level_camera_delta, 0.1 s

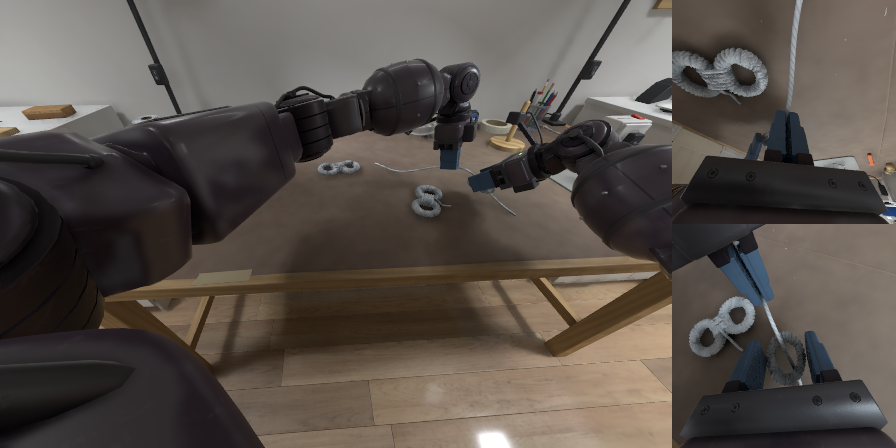R 351 281 470, -46 69 56, 78 1 62, 49. L 287 266 521, 20 97 -15, 60 0 80, 3. Camera 1098, 0 67 74, 100 0 0

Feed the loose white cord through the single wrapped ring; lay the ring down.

R496520509499500499498 L496527509500500500497
